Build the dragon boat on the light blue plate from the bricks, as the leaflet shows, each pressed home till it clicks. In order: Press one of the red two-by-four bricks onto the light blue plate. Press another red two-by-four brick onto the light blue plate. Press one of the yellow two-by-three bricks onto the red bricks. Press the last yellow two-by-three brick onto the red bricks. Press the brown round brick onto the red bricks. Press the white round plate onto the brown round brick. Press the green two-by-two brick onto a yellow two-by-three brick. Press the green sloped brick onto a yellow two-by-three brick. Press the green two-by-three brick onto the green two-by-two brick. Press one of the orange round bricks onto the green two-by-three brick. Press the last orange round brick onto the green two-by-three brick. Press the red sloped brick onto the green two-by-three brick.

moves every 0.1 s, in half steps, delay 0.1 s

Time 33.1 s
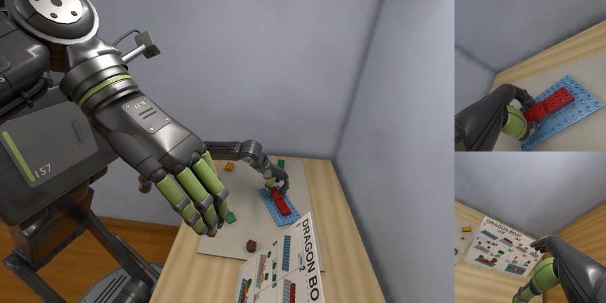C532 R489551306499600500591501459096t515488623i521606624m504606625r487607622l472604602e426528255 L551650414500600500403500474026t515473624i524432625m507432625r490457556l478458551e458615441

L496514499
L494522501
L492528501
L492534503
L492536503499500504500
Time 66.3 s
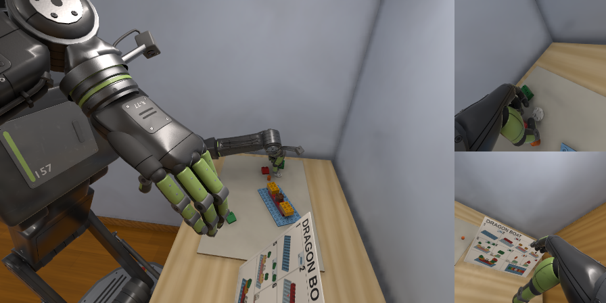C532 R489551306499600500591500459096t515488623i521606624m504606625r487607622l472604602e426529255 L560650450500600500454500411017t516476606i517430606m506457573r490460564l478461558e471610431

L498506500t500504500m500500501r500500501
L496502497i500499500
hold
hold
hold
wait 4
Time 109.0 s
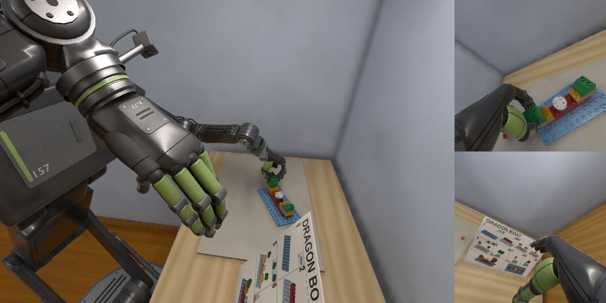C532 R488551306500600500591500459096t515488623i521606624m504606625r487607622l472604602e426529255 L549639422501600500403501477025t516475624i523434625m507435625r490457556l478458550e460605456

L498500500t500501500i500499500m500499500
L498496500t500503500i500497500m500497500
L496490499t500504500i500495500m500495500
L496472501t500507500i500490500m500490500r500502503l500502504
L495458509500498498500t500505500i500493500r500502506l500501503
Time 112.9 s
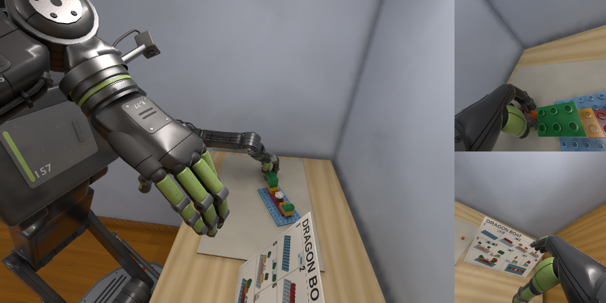C532 R489551306499600500591501459096t515488623i521606624m504606625r487607622l472604602e426529255 L549653443500600500420500441017t515470625i524438626m506438625r490460566l479461560e457608455

Lt500496500i500507500m500505500
Lt500499500i500504500m500501500
Lt500493498i499504498m500503498r500500499l500500499
Lt501486495i498506497m500506497r500500497l500500497
L498494500t502484495i498506497m500506497l501500497
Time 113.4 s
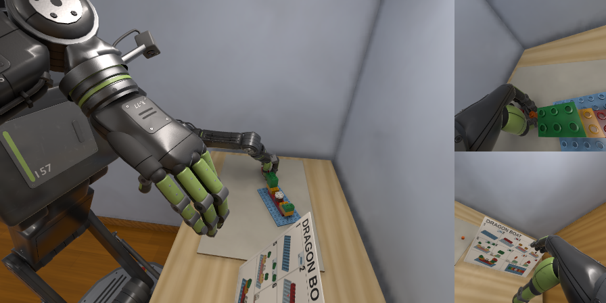C532 R489551306499600500591501459096t515488623i521606624m504606625r487607622l472604602e426529255 L549653443500600500420500441009t515467625i524444626m506442626r490460566l479461560e457608455

L498474500i499507497r500500497
L498446500m499507497r500500497l501499498
L499414496l500500498
L497396490500502500500t501486495i498507497r500500497l500500498
L499402464500504500500t501485494i498508497m500508496r500500497l500500498
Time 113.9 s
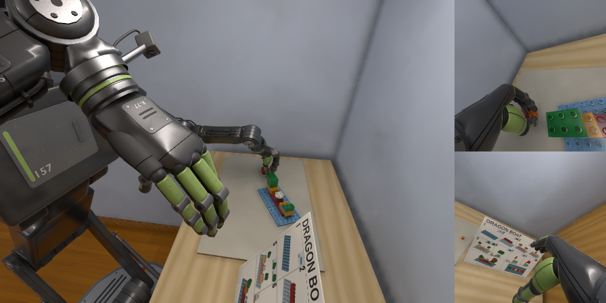C532 R489551306499600500591501459096t515488623i521606624m504606625r487607622l472604602e426529255 L549643443500600500420500440007t515465624i524444625m506442625r490460561l479460555e458606457

L501422437500506500500l500499498
L503454422500506500500r500499498l500499498e539494469
L503480422500506500500r499499498l500499498
L501498436
L499506451500504500500
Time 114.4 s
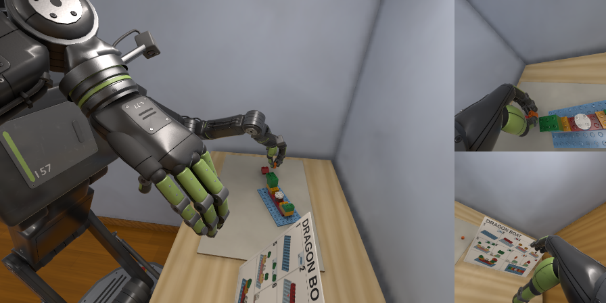C532 R489552306499600500591501459096t515488623i521606624m504606625r487607622l472604602e426529255 L550626427500600500417501444006t515464624i524444625m506442625r490459558l479459552e467603451

L498508473r500499499l500499499
L498510488
L499508496
L496504497r500498499
hold
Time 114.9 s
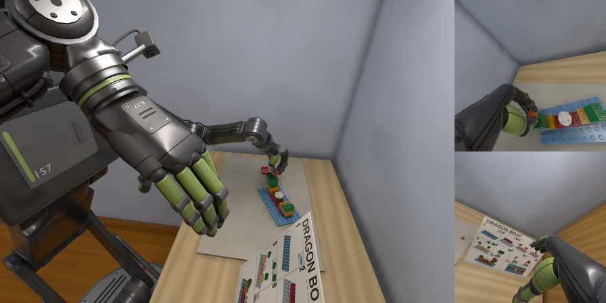C532 R489551306499600500591500459096t515488623i521606624m504606625r487607622l472604602e426529255 L551629420500600500416500446006t515464624i524444625m506442625r490458556l478458551e468605447

hold
hold
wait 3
L500502500
L500506502500500502500
L500506500
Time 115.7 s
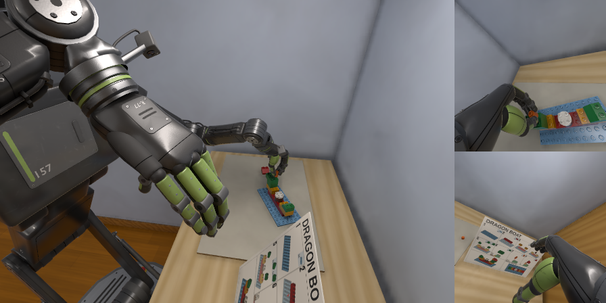C532 R489551306499600500591501459096t515488623i521606624m504606625r487607622l472604602e426529255 L551630420500600500416500446006t515464624i524444625m506442625r490457556l478458551e468605447

L498504500
L498504500
L496506499
L496508499
L496514499
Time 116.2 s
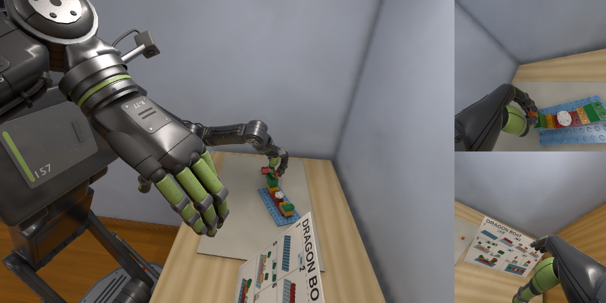C532 R489551306499600500591500459096t515488623i521606624m504606625r487607622l472604602e426529255 L551632421500600500416500446006t515464624i524444625m506442625r490457556l478458551e468606447

L494518499
L494520499
hold
hold
hold
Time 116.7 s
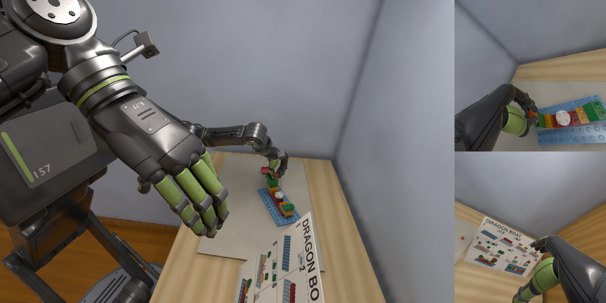C532 R489551306499600500591501459096t515488623i521606624m504606625r487607622l472604602e426529255 L551633420500600500416500446006t515464623i524445625m506442624r490457556l478458551e467606447

L496506499t501493498i499504499m500504499
L498500500t499500500i500501500m500501500
L498498500t500502500i500498500m500498500
L498492498t500504500i500496500m500496500
L495474493t500510500i502485500m500489500r500501502l500501501
L495458481500504498500t500518500i499480500m500482500r500504504l501503503
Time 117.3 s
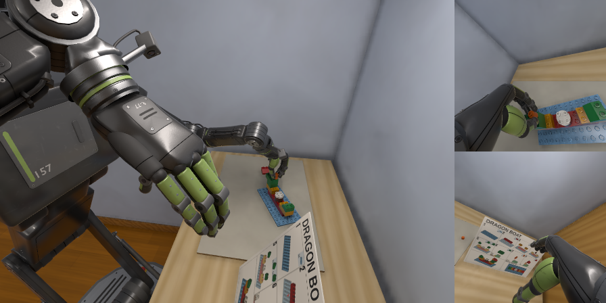C532 R489552306499600500591501459096t515488623i521606624m504606625r487607622l472604602e426529255 L551633421499600500416500446011t515467624i525442625m506440625r490457556l478458551e468606446

L490470444500522498500t500513501i499485500m500487501r500501505l500501504
L485494407500542500500t500506500m501493500r500501503l500501503
L484514387500558500500t500501500r500499504l500499504
L485522381500570500500r500500504l501501504
L483526380498576500500l501501504e506502485
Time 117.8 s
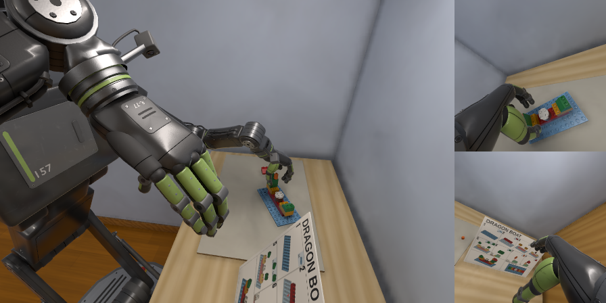C532 R489551306499600500591500459096t515488623i521606624m504606625r487607622l472604602e426529255 L549629403500600501404500470044t515482624i524424625m506424625r490459561l478460556e470606442

L483526382498576500500r500500502e511498483
L484524389498572498500
L485524395498566498500r500501501
L487522409498552500500r500501501
L489522424498540500500
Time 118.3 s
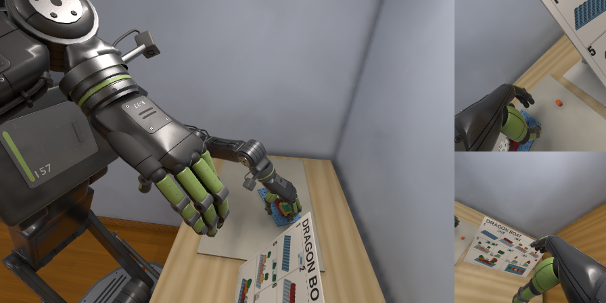C532 R489551306499600500591500459096t515488623i521606624m504606625r487607622l472604602e426528255 L545637372500600501407500537044t515483624i524423625m507423625r490459565l479461559e473607436

L492522444498528500500
L493524465498518500500
L495520481498510498500
L497516493
L498510500500500500500
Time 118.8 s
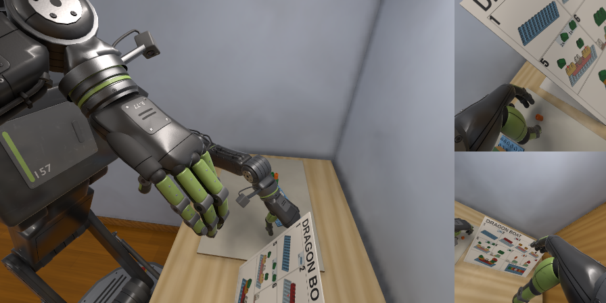C532 R489552306499600500591501459096t515488623i521606624m504606625r487607622l472604602e426528255 L543644359500600500419500558044t515483624i524423625m507423625r490460566l479461560e475607429

hold
hold
hold
hold
L498498502
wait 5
L500498500
hold
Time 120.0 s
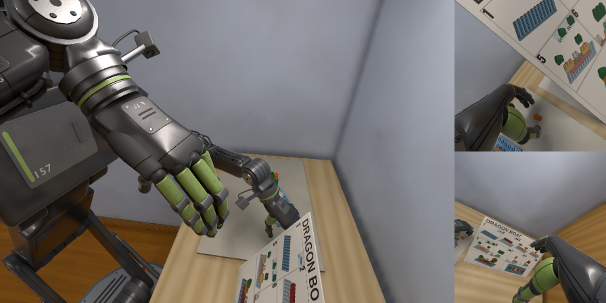C532 R489551306499600500591501459096t515488623i521606624m504606625r487607622l472604602e426528255 L543645359500600500419500558044t515483624i524423625m507423625r490460566l479461560e474608429

L498498500
hold
hold
L501508504t500495500i500505500m500504500
L505518507
L503524505i500505500m500504500
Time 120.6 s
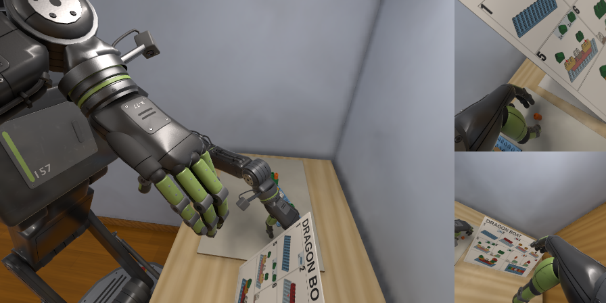C532 R489551306499600500591501459096t515488623i521606624m504606625r487607622l472604602e426528255 L544647359500600501419500558040t515480624i524426625m507425625r490460566l479461560e474608429

L500526502t500496500i500505500m500504500
L498524500m500504500
L498516500t500501500i500501500m500500501
L498506500t500495499i499503499m500502499r500500499l500500499
Lt500498500i499500500m500502500r500500501l500499500
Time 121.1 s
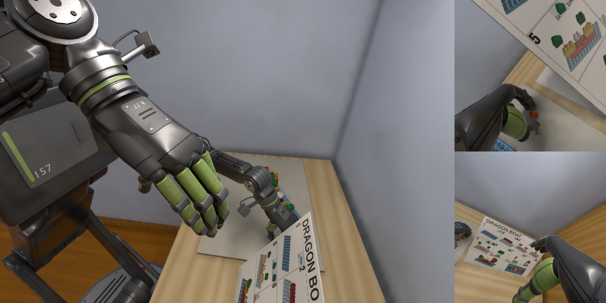C532 R489551306499600500591501459096t515488623i521606624m504606625r487607622l472604602e426528255 L545653360500600500419500559031t515477624i524432625m507430625r490460566l479461560e473609429

Lt500495499i500503499m500503499r499500500
Lt501490498i500505499m500505499r500500497l500500498
Lt500499500i501500500m499500500r500500499l500501500
Lt499500501i500501501m500502501r500500501
Lt499501502i500502501m500503501
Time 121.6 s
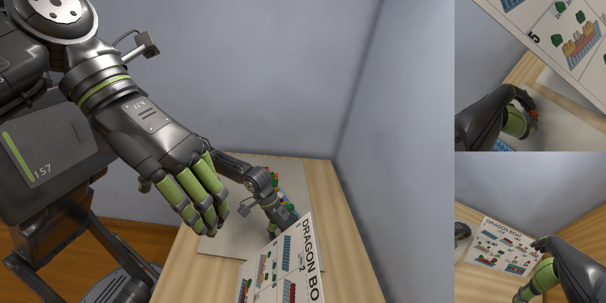C532 R489551306499600500591501459096t515488623i521606624m504606625r487607622l472604602e426528255 L545653360500600500419500559020t516469623i524435625m506434624r490460564l478461559e473609429

hold
Lt500496500i500505500m500505500
Lt500494500i500505500m500505500
Li500505500m500505500
Lt500495500i500505500m500505500
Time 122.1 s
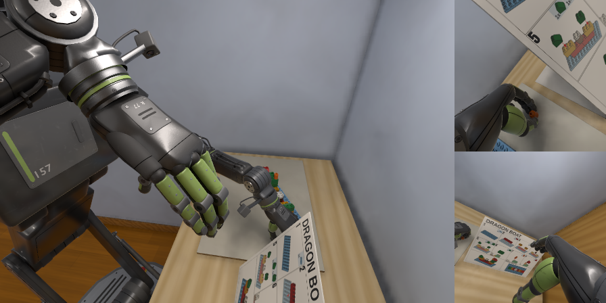C532 R489551306499600500591501459096t515488623i521606624m504606625r487607622l472604602e426528255 L545653360500600500419500558011t515466625i524441626m506440625r490460566l478461559e473609429

Lt500496498i500502499m500502499
Lt501489496i499504498m500504497r500500498l501499498
Lt502483494i498507497m499507496r500500497
Lt502483494r500500497l501499497
L498494502i498508497m499508496r500500497
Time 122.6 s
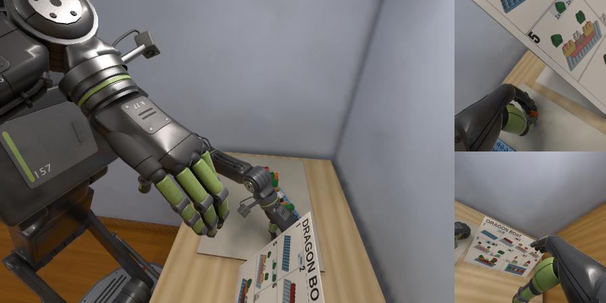C532 R489551306499600500591501459096t515488623i521606624m504606625r487607622l472604602e426528255 L545653360500600500419500558007t515464624i524442625m506441625r490460564l479461557e473609429

L499478510498502500500r500500497l500500498
L499462522498508500500i498509497r500500497l500500498
L500454553500522500500t501485495r500500497l500500498
L500452583500536500500
L501454603500548500500r500499497l500499498
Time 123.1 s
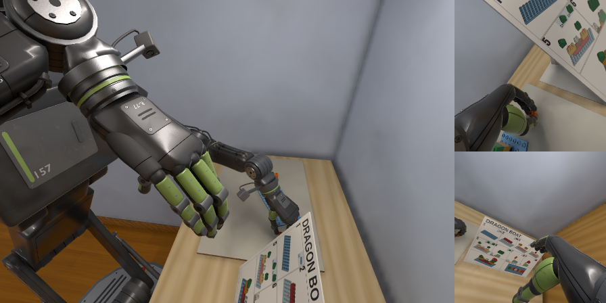C532 R489551306499600500591501459096t515488623i521606624m504606625r487607622l472604602e426528255 L545646368500600500426500567007t515464624i523442625m505441625r490460559l479460554e474606435

L500456609500556500500
L500456611500560500500
L502454611498562500500t501485495r500499499l500499498
L503456604498558500500
L500460597500554500500
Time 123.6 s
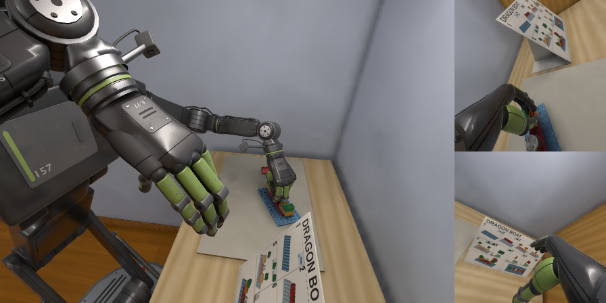C532 R489551306499600500591500459096t515488623i521606624m504606625r487607622l472604602e426528255 L545634397500600500470500595007t515464624i523442625m505441625r490459557l478459551e475593454

L500468585500544500500r499498499
L499474573500534500500
L498482558500522500500
L498490544502516500500
L498500526
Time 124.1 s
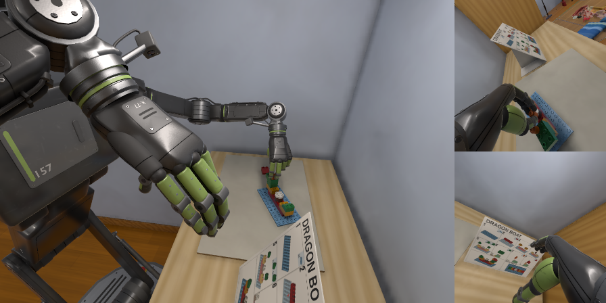C532 R489551306499600500591501459096t515488623i521606624m504606625r487607622l472604602e426529255 L546628417500600499502501600007t515464624i523442625m505441625r489457556l478458550e477585457

L498506512
L497506504
L496504499500500500500
hold
hold
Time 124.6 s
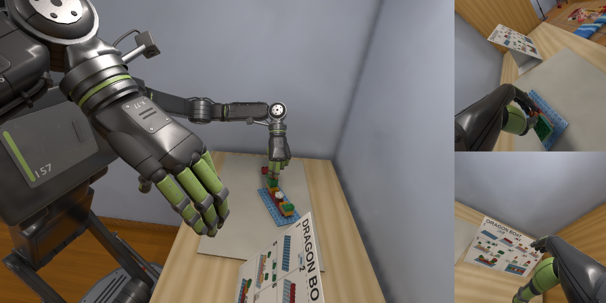C532 R489551306499600500591501459096t515488623i521606624m504606625r487607622l472604602e426529255 L546630419500600500505500600007t515464624i523442625m505441625r489457556l478458550e478585457

hold
hold
Lt500485495m501508497
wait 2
L500498502
L503500505
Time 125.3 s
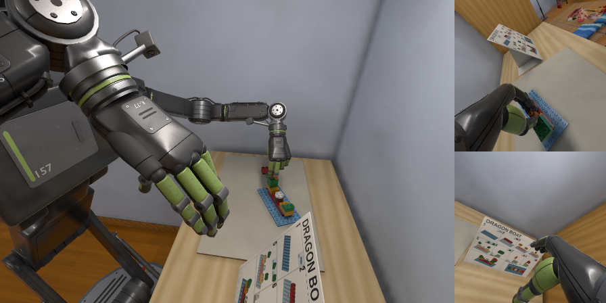C532 R489551306499600500591501459096t515488623i521606624m504606625r487607622l472604602e426529255 L546630420500600500505500600007t514464624i523443625m507441625r489457556l478458550e478585457

L502502502
L500504502
L498504500
L498504500
L498506498
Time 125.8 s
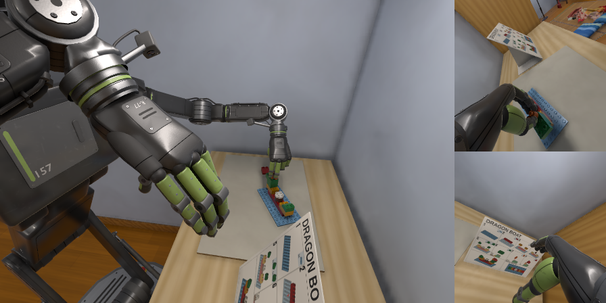C532 R489551306499600500591501459096t515488623i521606624m504606625r487607622l472604602e426529255 L547631420500600500505500600007t514464624i523443625m507441625r489457556l478458550e479585456

L496508497
L496510499
L496512499t502485495i499508497m499509496
L496512499
L494516501
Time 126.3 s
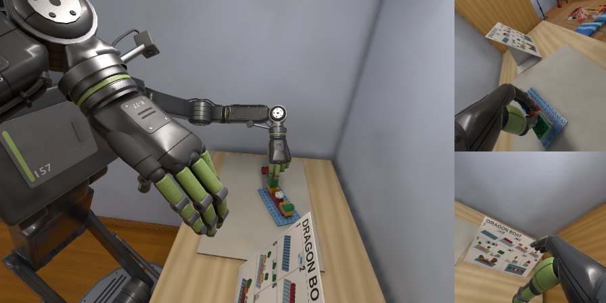C532 R489551306500600500591500459096t515488623i521606624m504606625r487607622l472604602e426528255 L547633420501600500505500600007t514464624i524443625m506441625r489457556l478458550e478585456

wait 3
Lt503485495i498506498
Lt502488496i499505498m500506497
L496506499t501496499i500502499m500502499
L498500500t500501500i500499500m500499500
L498496500t500503500i500497500m500497500
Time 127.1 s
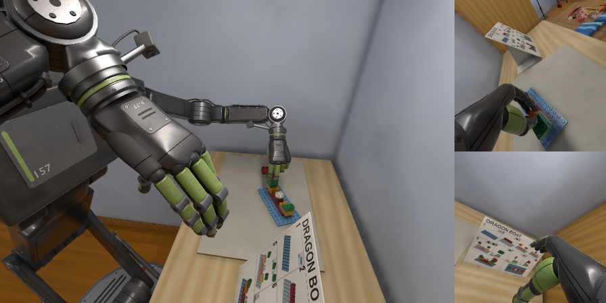C532 R489552306499600500591501459096t515488623i521606624m504606625r487607622l472604602e426529255 L547633420501600500505500600008t514465624i524443625m506441624r489457556l478458550e478586456

L498490500t500505500i500495500m500495500
L496470501t500517500i500485500m500484500r500502504l500501504
L497452510500496500500t501516500i499482500r500501503l500501503
L497456534500474500500t501511500i499487501r500502506l501502505
L497474560500448500500i500495501m500497501r500501504l501501502
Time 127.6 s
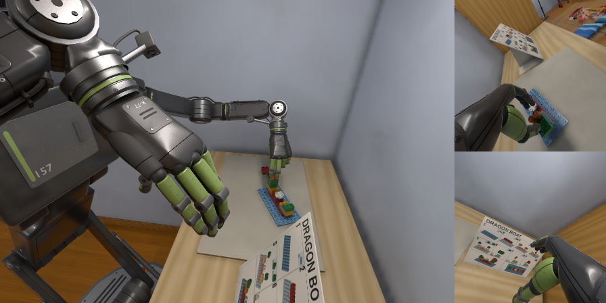C532 R489551306499600500591501459096t515488623i521606624m504606625r487607622l472604602e426528255 L547627422500600500501500600041t514481624i524426625m506425625r490458559l478459554e478584457

L496498570500428500500r500500504
L496514566500420500500i500501500r500500502l500500502
L497520562500418500500r500500502
L500518559500416500500r500500502e443456556
L498518554500416500500l501500502e455444548
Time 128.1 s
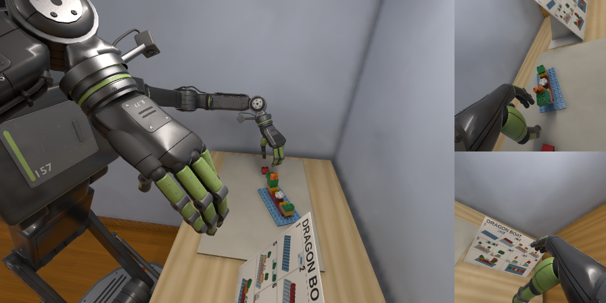C532 R489551307499600500591500459096t515488623i521606624m504606625r487607622l472604602e426529255 L547629440500600501437500578045t515483624i524424626m506424626r490459564l478461557e462579475

L498518554500416500500r500501501e467446536
L496522552500420500500r500501501e481460521
L497526548500426500500l500500501e486486510
L498532542498436500500
L497538534500446500500
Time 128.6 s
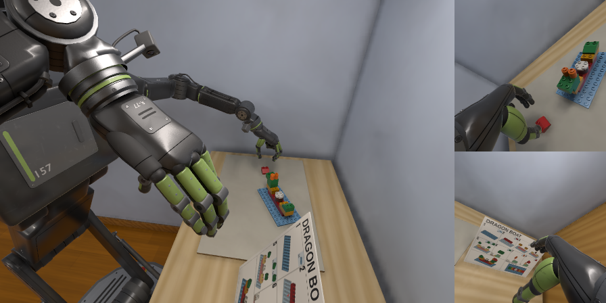C532 R489551306499600500591501459096t515488623i521606624m504606625r487607622l472604602e426529255 L547635453500600500401500516045t515483624i524424626m506424626r490460566l479461559e454568483

L497540520500464500500
L497536510500482500500
L495530503
L496520499
L498510500
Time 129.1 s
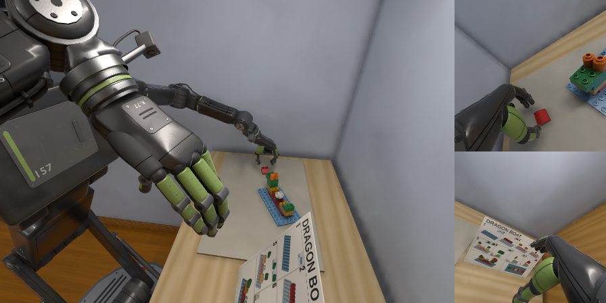C532 R489551306499600500591501459096t515488623i521606624m504606625r487607622l472604602e426529255 L547645458500600500400500494045t515483624i524424626m506424626r490460566l478461559e453577481

L498502500
hold
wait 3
L496498497
hold
L496496497
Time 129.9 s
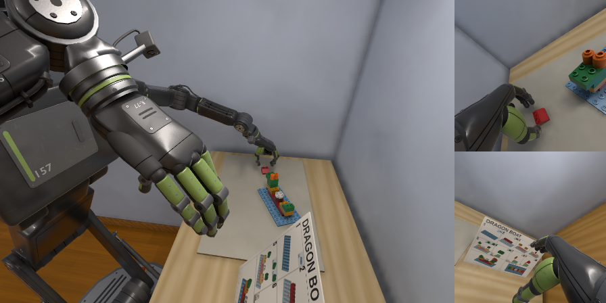C532 R489551306499600500591501459096t515488623i521606624m504606625r487607622l472604602e426529255 L547647458500600500400500494045t515483624i524424626m506424626r490460566l478461559e453578480

hold
hold
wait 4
L498518498
L501538496
L498538498
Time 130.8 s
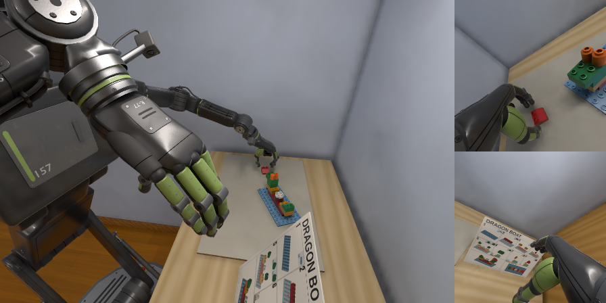C532 R489551306499600500591500459096t515488623i521606624m504606625r487607622l472604602e426529255 L547650457500600500400500494045t515483624i524424626m506424626r490460566l478461559e453580480

L498526498
L498512500
L496502499
hold
hold
